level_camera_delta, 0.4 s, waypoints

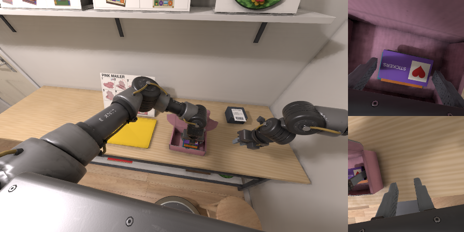R 330 537 290, -14 94 29, 97 20 -15, 29. L 110 649 367, 5 97 25, 98 0 -20, 100. Base. Head 11 49. Camera 699, 0 75 66, 100 0 0

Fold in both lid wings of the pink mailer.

R496496504499493498515 L500486500500500500502 B500500500
